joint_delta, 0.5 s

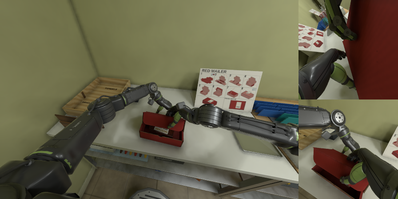R joints 81 45 -90 123 48 -54 93, 450 -29 146, -6 49 -87, 99 11 -1, 65, tips 16 6 125, 21 83 125, 5 88 125, -13 90 122, -27 86 110. L joints 73 10 -79 49 107 -68 -60, 556 -9 47, -9 0 -100, 1 100 0, 96, tips 15 12 123, 21 -105 124, 4 -106 126, -13 -107 122, -28 -103 103. Torso joints 452. Base. Camera 106 14 579, 74 14 -66, 18 -98 0

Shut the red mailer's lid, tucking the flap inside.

R491489497474510503487487t499502500i500501500m500498500r500499500l499505498 L500499500498500499499500t500500500i500500500m500500500r500500500l500499499 B500500500
